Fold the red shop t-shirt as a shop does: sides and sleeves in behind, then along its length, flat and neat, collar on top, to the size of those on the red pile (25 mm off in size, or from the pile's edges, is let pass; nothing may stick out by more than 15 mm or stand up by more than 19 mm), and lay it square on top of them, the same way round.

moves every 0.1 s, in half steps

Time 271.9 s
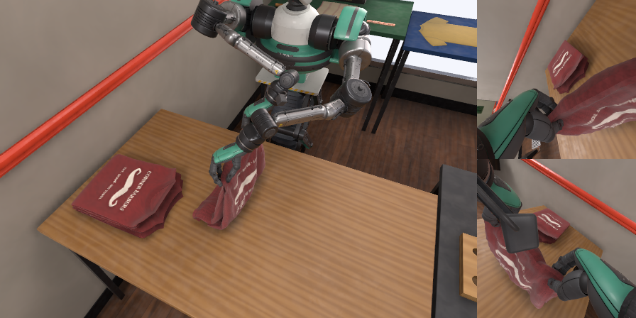C548 R515678442501597478401504516004t520541623i525560626m505559626r487553622l472554609e481603499 L492678393493593463597497475003t517458622i524440625m503440625r487444623l473444609e589645444

R480498513 L480498513 B500512500
R478498514 L478498517 B500513500
R477498515 L477498515 B501513500
R476498514 L476500514 B501514500
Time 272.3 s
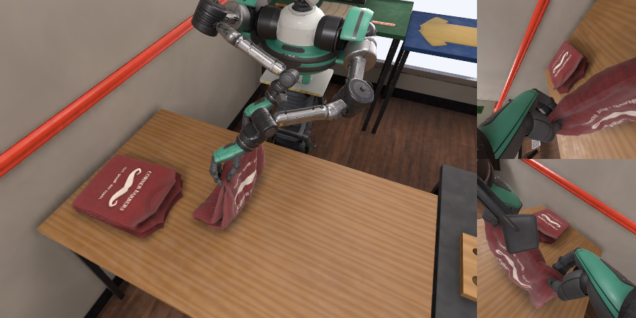C548 R516678442501597478401504516004t520541623i525560626m505559626r487553622l472554609e481603499 L492678394493593463597497474003t517458622i524440625m503440625r487444623l473444609e590645442

R473500513 L473500513 B501515500
R471500514 L474498515 B500516500
R472498516e481490518 L473496518 B501516499
R472498519 L472498519498500501500 B501517500
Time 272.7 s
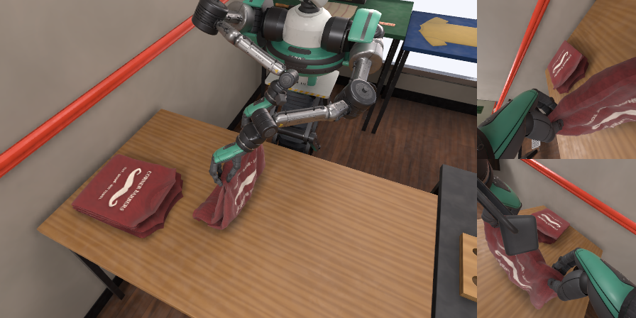C548 R515678442501597478401504516004t520540623i525560626m505559626r487553622l472554609e482601500 L492678394493593463597497474003t517458622i524440625m503440625r487444623l473444609e591644440

R471498517 L469498518 B501517500
R468500517 L471500514 B500518500
R469500518501502502500 L471498517 B501518499
R469498518 L470498520 B501518500
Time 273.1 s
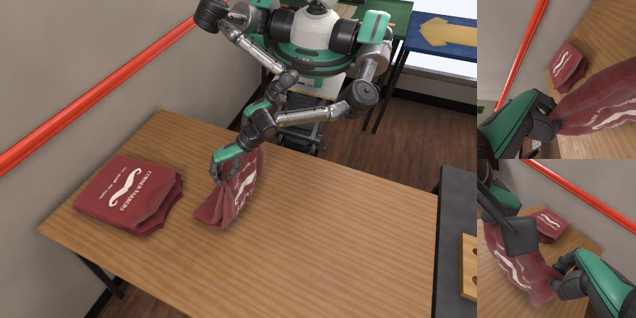C548 R515678442500598478401504517004t520541623i525560626m505559626r487553622l472554609e483601501 L492678393493592462597497474003t517458622i524440625m503440625r487444623l473444609e593643439

R471498517 L469498518 B501517500
R469498515 L471500517 B500517500
R471498517 L469498518 B501517500
R471498517 L471498517 B501517500
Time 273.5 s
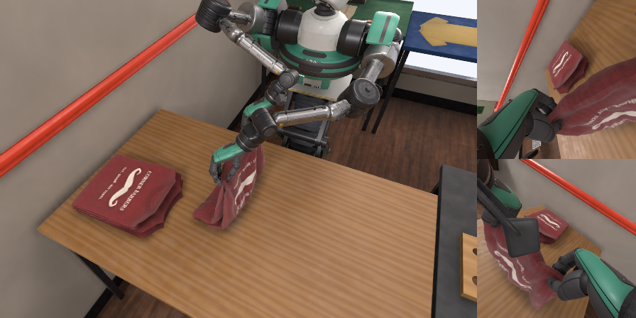C548 R515678442500598478401504517004t520541623i525560626m505559626r487553622l472554609e485600502 L492678394493592462597497474003t517458622i524440625m503440625r487444623l473444609e593642438

R471500517e480494525 L472498516 B501517500
R472500516e482494524 L472500516 B500516500
R474498515e482494524 L473500518 B500516500
R474498515 L475498517 B501515500
